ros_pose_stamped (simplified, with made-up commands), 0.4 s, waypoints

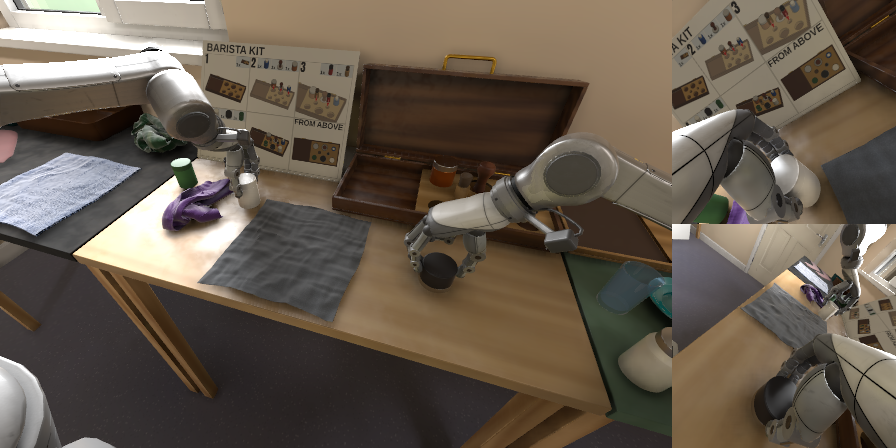R 507 -42 38, 1 0 -100, 7 100 0, 50, tips 13 16 134, 26 82 135, 7 83 135, -11 43 68. L 616 383 53, 0 0 -100, -99 -15 0, 45, tips 13 -15 134, 26 -75 136, 7 -77 135, -11 -43 71. Base. Head 17 41. Camera 135 26 431, 71 22 -66, 29 -96 0
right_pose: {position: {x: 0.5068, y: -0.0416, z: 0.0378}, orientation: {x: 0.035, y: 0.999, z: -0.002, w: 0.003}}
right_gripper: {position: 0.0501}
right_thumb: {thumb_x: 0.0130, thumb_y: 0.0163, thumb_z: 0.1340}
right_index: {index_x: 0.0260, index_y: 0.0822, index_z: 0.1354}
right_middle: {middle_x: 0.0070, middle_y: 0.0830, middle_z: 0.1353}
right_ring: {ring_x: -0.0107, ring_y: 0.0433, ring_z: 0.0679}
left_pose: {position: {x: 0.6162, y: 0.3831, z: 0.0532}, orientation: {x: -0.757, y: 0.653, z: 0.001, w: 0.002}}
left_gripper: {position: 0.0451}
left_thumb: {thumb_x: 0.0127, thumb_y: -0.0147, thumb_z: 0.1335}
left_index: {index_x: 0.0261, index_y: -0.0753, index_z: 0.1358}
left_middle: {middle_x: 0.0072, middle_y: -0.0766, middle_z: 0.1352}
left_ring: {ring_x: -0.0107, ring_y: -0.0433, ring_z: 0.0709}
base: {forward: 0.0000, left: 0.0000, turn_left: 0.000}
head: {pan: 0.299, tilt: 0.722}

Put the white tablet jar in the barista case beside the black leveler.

right_pose: {position: {x: 0.5067, y: -0.0415, z: 0.0380}, orientation: {x: 0.041, y: 0.999, z: -0.004, w: 0.004}}
right_gripper: {position: 0.0353}
right_thumb: {thumb_x: 0.0149, thumb_y: 0.0412, thumb_z: 0.1291}
right_index: {index_x: 0.0246, index_y: 0.0693, index_z: 0.1335}
right_middle: {middle_x: 0.0066, middle_y: 0.0700, middle_z: 0.1324}
right_ring: {ring_x: -0.0107, ring_y: 0.0443, ring_z: 0.0628}
left_pose: {position: {x: 0.6159, y: 0.3836, z: 0.0535}, orientation: {x: -0.757, y: 0.653, z: 0.001, w: 0.002}}
left_gripper: {position: 0.0264}
left_thumb: {thumb_x: 0.0149, thumb_y: -0.0410, thumb_z: 0.1288}
left_index: {index_x: 0.0240, index_y: -0.0648, index_z: 0.1323}
left_middle: {middle_x: 0.0060, middle_y: -0.0648, middle_z: 0.1312}
left_ring: {ring_x: -0.0107, ring_y: -0.0434, ring_z: 0.0666}
base: {forward: -0.0004, left: -0.0003, turn_left: -0.001}
